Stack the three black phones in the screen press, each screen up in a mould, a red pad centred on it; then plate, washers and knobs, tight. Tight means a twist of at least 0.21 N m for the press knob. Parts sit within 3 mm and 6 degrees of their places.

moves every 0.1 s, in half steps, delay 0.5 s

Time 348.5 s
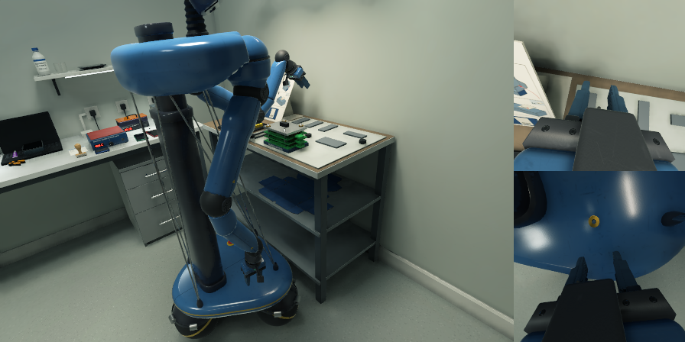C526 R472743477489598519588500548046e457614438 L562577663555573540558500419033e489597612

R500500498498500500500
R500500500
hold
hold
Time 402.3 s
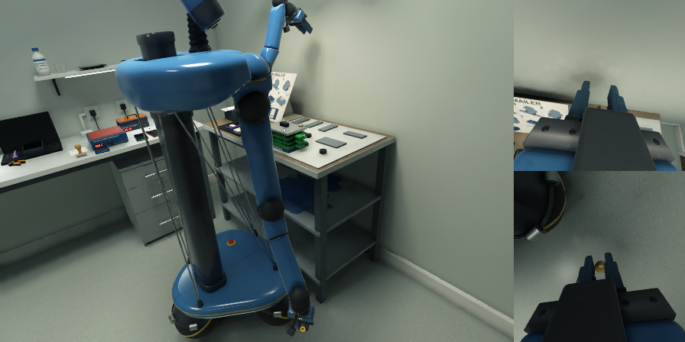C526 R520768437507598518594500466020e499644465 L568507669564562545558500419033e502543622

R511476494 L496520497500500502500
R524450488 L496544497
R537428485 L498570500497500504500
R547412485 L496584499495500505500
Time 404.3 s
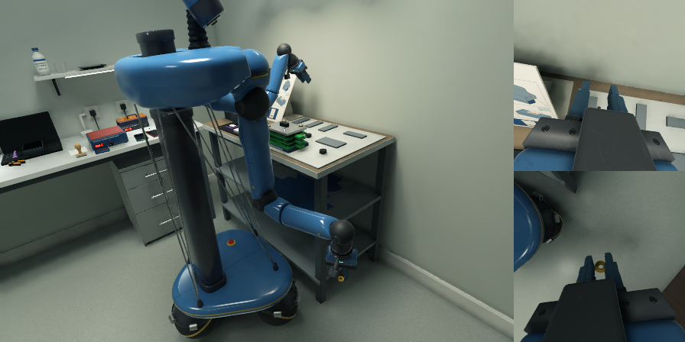C526 R556698435507598518594500466020e494643480 L564573667553575538558500419033e495592617

L500498500
hold
hold
R498494500 L500494500
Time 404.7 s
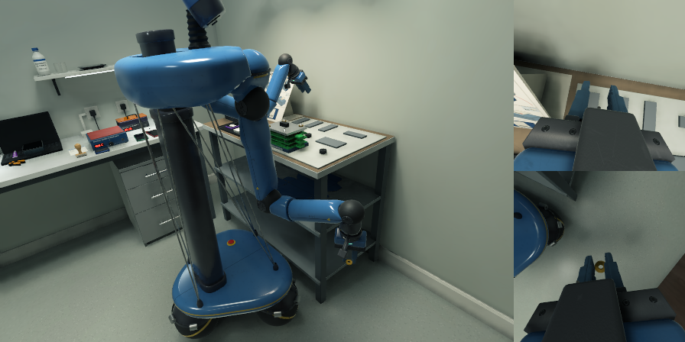C526 R563684438507598518594500466020e498643477 L564585666551578537558500419033e492600615

R498486500e500488500 L498486500e500486500
R500480500e500476500 L498478500e500476500
R500472498e500468500 L500472500e498470500
R500464500e500464500 L500466500e500464500
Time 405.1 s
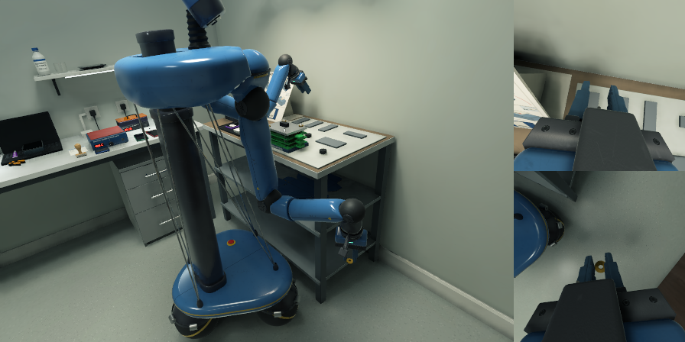C526 R563684438507598519594500466020e498642477 L564585666551578537558500419033e492600615

R500456500e502460498 L500456500e502456502
R500450500e502460498 L498448500e504452503
R500450500e502460498 L498450500e504454503
R500458500e500460500 L500458500e502458500
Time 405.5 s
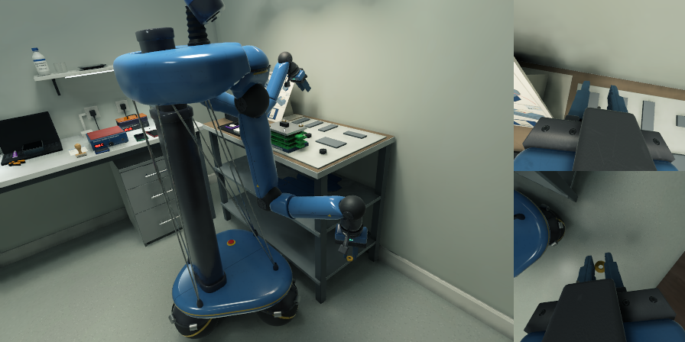C526 R563681438507598519594500466020e498640477 L564581666551578537558500419033e492598615

R500462500e500460500 L500462500e500460500
R500460500e500460500 L500460500e500460500
R500458500e500460500 L500458500e500458500
R498458500e500458500 L500458500e500456500
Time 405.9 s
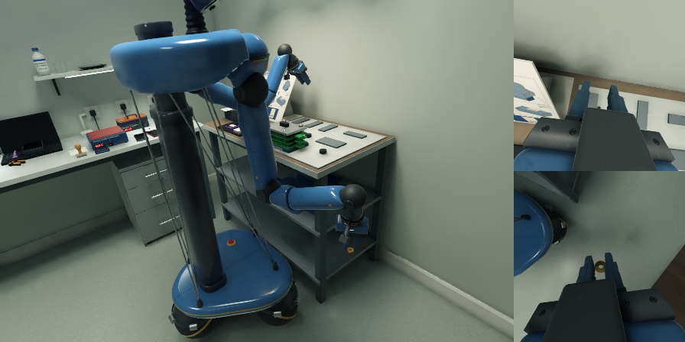C526 R563670438507598518594500466020e498632476 L563571666551578537558500419033e492589615

R498456500e500458500 L500456500e500456500
R500460500e500458500 L500458500e500458500
R500458500e500458500 L498458500e500458500
R500460500e500458500 L498460500e500458500
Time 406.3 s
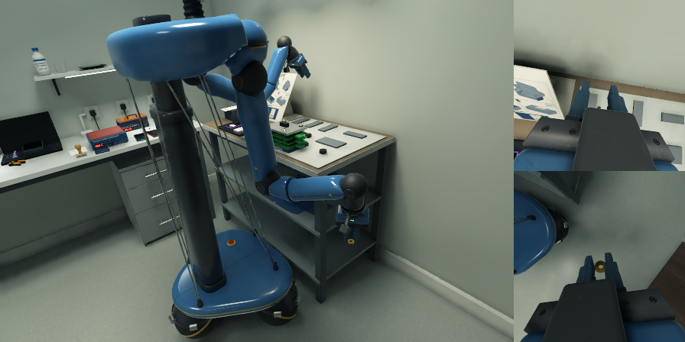C526 R563663438507598518594500466020e498623476 L564564666551578537558500419033e492580615

R500458500e500458500 L500458500e500458500
R500456500e500458500 L500456500e502456500
R500458500e500458500 L500458500e500458500
R500458500e500458500 L500458500e500458500
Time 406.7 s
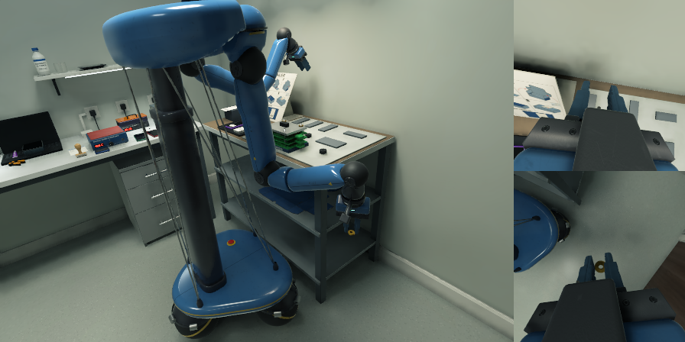C526 R563652438507598519594500466020e498613476 L564553666551578537558500419033e492570615

R498458500e500458500 L500458500e500458500
R500458500e500458500 L500458500e500458500
R500458500e500458500 L498458498e500458500
R500460500e500458500 L498460498e500458500
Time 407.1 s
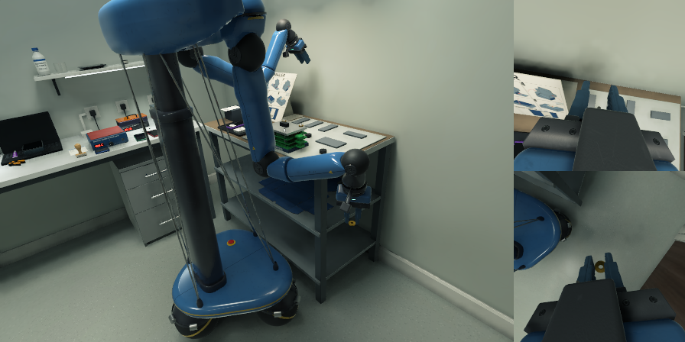C526 R563643438507598518594500466020e498604476 L564544666551578537558500419033e492561615

R500458500e500458500 L500458500e500458500
R498458500e500458500 L500458500e500458502
R500458500e500458500 L500458500e500456502
R500458500e500458500 L500458500e500456502
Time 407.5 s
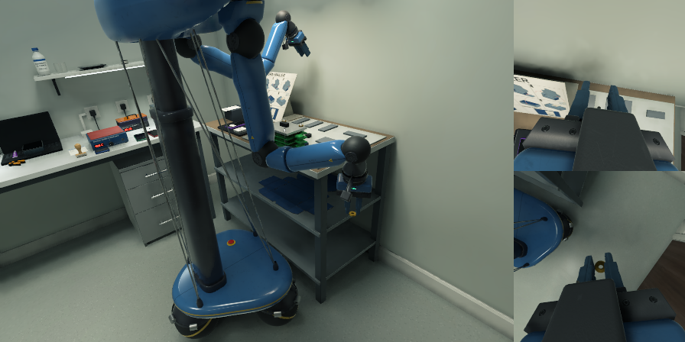C526 R563634438507598519594500466020e498595476 L564534666551578537558500419033e492552615

R500458500e500458500 L500458500e500456502
R500460500e500458500 L498460500e500460500
R500468500e498460502 L498468500e496464499
R498478500e498468502 L500478500e496474499
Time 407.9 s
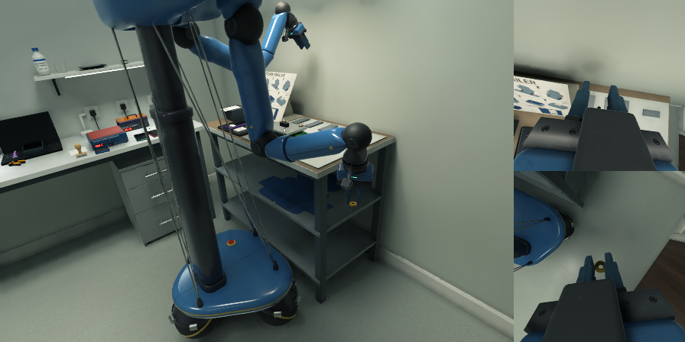C526 R563624438507598519594500466020e498585476 L564525666551578537558500419033e492542615

R498486500e500482500 L500488500e498484500
R500494500 L500494500
hold
hold
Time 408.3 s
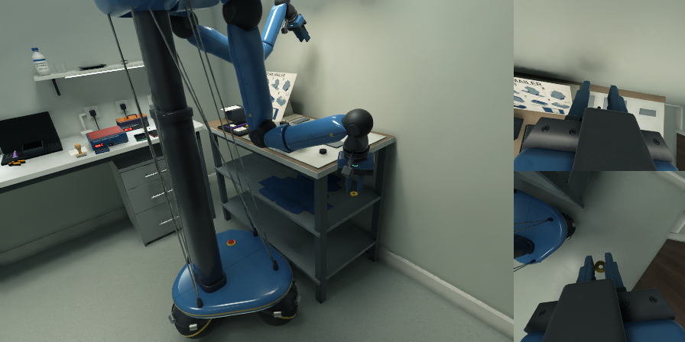C526 R563616438507598519594500466020e498576476 L564516666551578537558500419033e492533615

hold
R502496502 L496502497498500502513
R513496520 L488520488497498504500
R526494542 L477540478495498505500
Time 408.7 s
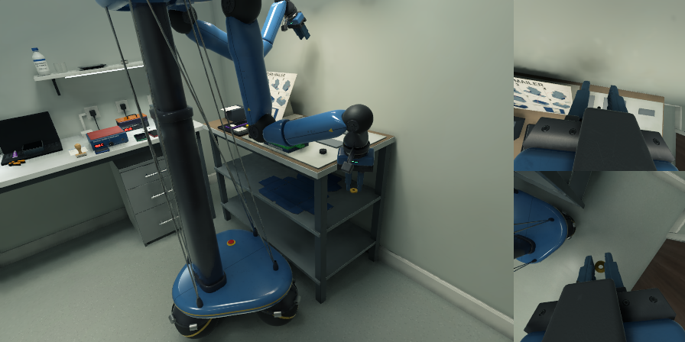C526 R563614438507598519594500466020e498572477 L564514666551578537558500419033e491530614

R537490564 L464562468493498509500
R542488583 L456578461492496513500
R538488593500498500500 L454584456490494513500
R534486596 L454586454490494513500
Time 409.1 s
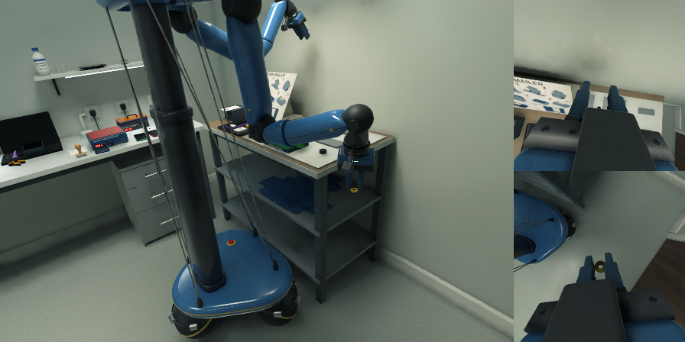C526 R564613439507598518594500466020e498572477 L563515666550578536558500419033e491530615

R525486599502498498500 L454586454490496513500
R517486600 L456588457490496513500
R509486601502498500500 L456588459490496513500
R500486603502498500500 L456586459490496513500
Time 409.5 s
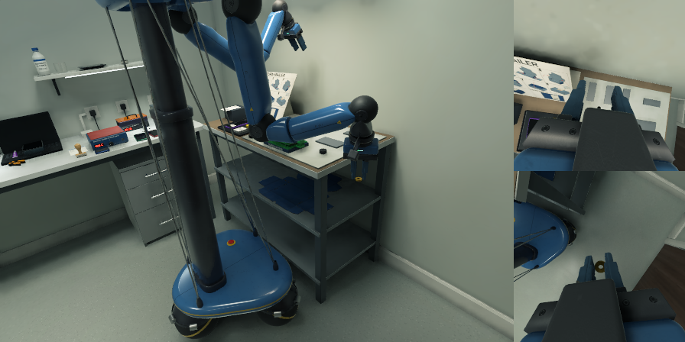C526 R572612454506598518594500466020e498572478 L555530658543584533560500420046e487539610

R492486604502498498500 L454586456490496513500
R482486600504496499500 L452584454488496512500
R474484599 L451582452488496512500
R467484598504496501500 L451580450488494512500
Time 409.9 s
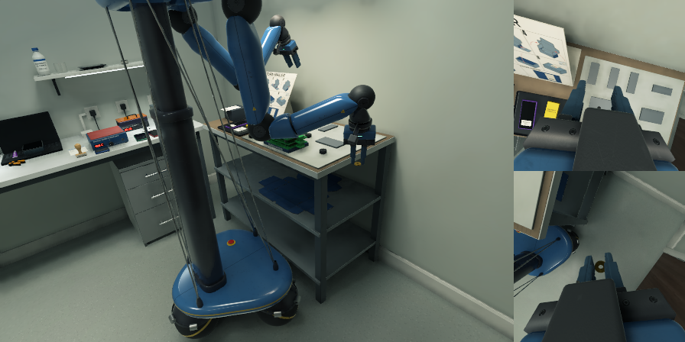C526 R577609476507598518594500467020e498572481 L545549648534590528563500423046e478551602

R459484595502494500500 L449580450488494514500
R455484592502494500500 L449578450488496514500
R450482589502494500500 L451580452488496512500
R442480584502494500500 L451582452488496512500
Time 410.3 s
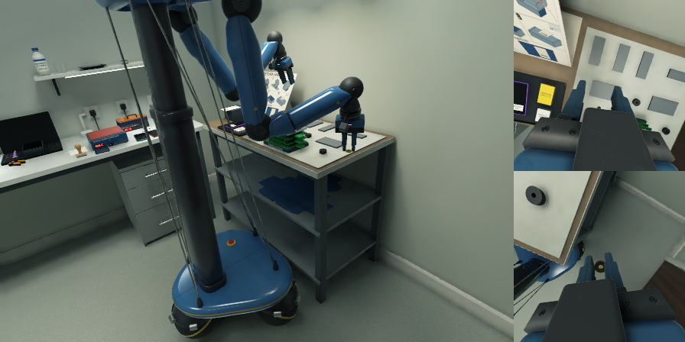C526 R575606499507598519595500469020e495572482 L535568639525594522566500425046e467560594

R437478579502492500500 L451582452488496512500
R432478574502490500500 L452582454488496510500
R428476572502488502500 L454582454488494510500
R425478567502488502500 L458576457490494511500
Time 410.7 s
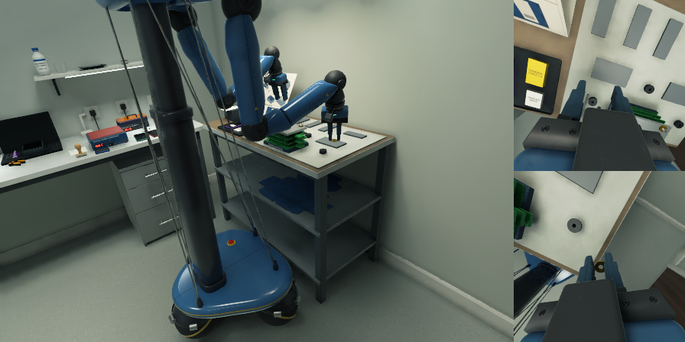C526 R566602519506598520596499473020e492572482 L524586628515598514568500427046e456567586

R421482565502486502500 L467558466493498509500
R417486562502484500500 L477538478493498505500
R414490556500482500500 L488520488
R418494548498482502500
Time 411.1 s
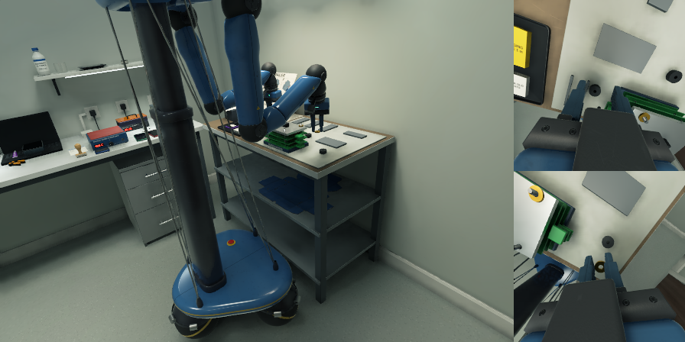C526 R552598537505598520598499479020e490572481 L513605617506600506571500430046e444570579

R436496535498486502500
R456498520500488502500
R478500509500494502500
hold
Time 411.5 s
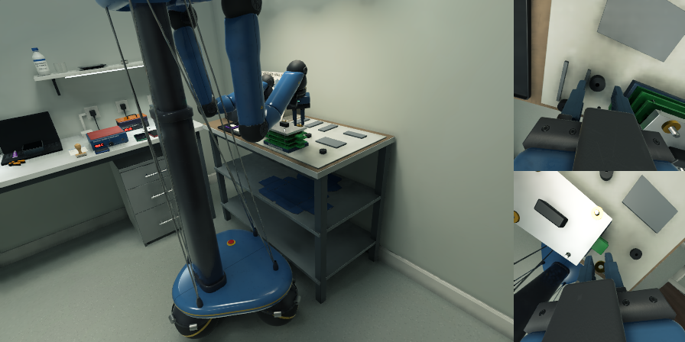C526 R535594551503598521599499490020e490572481 L507616611500600500573500431046e437572574

R498500500
hold
R500500500 L500502500
R500512500 L498514502
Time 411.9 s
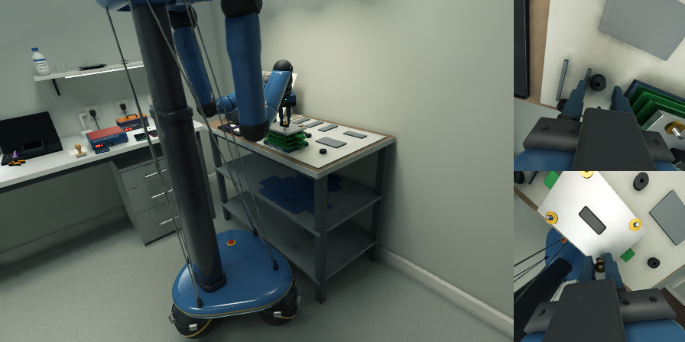C526 R522594557500598520600500500020e491572481 L506617611500600500573500431046e437572574

R498524500 L496526501
R496524497 L496530501
R498518498 L498528500
R500520500 L500516500
R500524500
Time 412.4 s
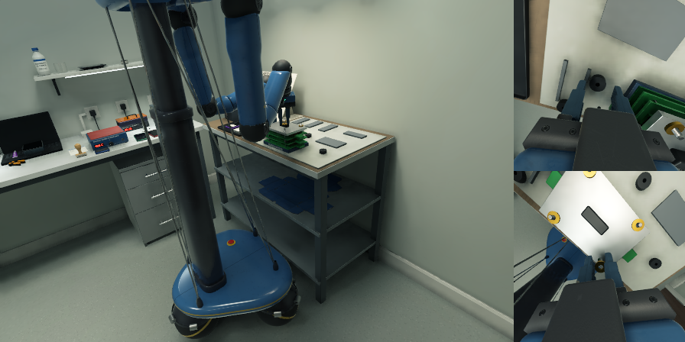C526 R522594557500598520600500500020e491572481 L506617611500600500573500431046e437572574

R500518500
hold
hold
R500498500500500500513 L500500500500500500474
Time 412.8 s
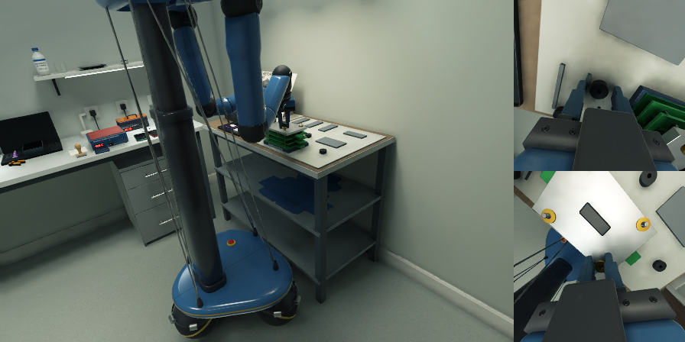C526 R521599557500598520600500500020e490572479 L506623611500600500573500431046e435572574

hold
hold
hold
hold
hold
